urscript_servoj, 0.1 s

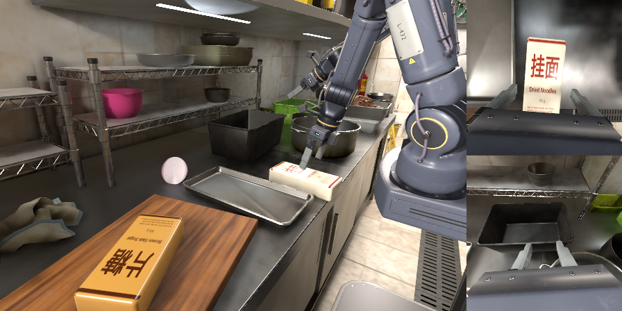R joints -37 22 -30 114 -97 12 89, 573 -171 260, 77 0 -64, 7 -99 9, 50. L joints -24 29 -3 133 -66 24 78, 366 110 99, 26 -2 -97, -6 -100 0, 110. Torso joints 534. Camera 106 904 406, 55 -76 -35, -81 -59 2
servoj([-0.6387, 0.3862, -0.5245, 1.9860, -1.6886, 0.2126, 1.5479]) # right
rq_move(140) # right
servoj([-0.4188, 0.5023, -0.0547, 2.3265, -1.1581, 0.4109, 1.3592]) # left
rq_move(0) # left
set_torso([0.534])

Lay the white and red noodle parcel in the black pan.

servoj([-0.6385, 0.3868, -0.5247, 1.9854, -1.6875, 0.2122, 1.5464]) # right
servoj([-0.4279, 0.5260, -0.0790, 2.3243, -1.1955, 0.3882, 1.3925]) # left
